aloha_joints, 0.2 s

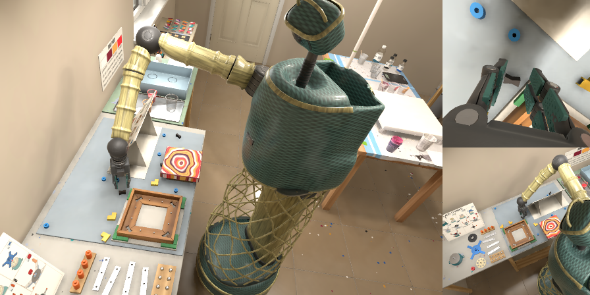R joints 104 32 37 102 95 43 -24, 700 -199 868, -1 1 -100, -100 7 1, 40. Torso joints 820. Base. Camera 761 792 2067, -36 -64 -68, -93 34 16
[1.807, 0.561, 0.652, 1.779, 1.662, 0.759, -0.421, 0.36, 0.820, 0.000, 0.000, 0.000]

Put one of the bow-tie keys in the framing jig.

[1.804, 0.559, 0.647, 1.777, 1.655, 0.755, -0.413, 0.36, 0.820, 0.000, 0.000, -0.001]
